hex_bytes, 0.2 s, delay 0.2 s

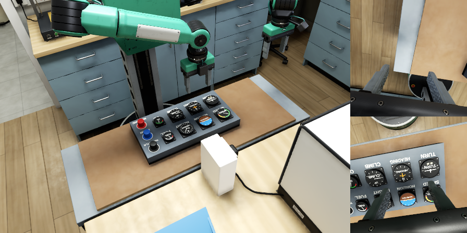R 37 645 788, 1 100 0, 90 -1 43, 72. L 344 617 936, 0 100 0, -90 0 -43, 72. Base. Camera 810, -5 71 70, 100 7 0

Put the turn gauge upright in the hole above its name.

8007F87EC80080080058A80380480080080080058A800800800
